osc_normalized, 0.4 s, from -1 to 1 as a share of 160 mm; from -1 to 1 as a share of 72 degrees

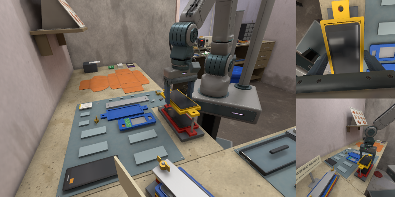R 400 -99 109, 0 0 -100, 74 -67 0, 84. Base. Camera 879 37 371, -77 -43 -47, -47 88 -4

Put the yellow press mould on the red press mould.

[-0.001, 0.014, -0.015, -0.001, 0.004, -0.011, -0.17, 0.000, 0.000, 0.000]
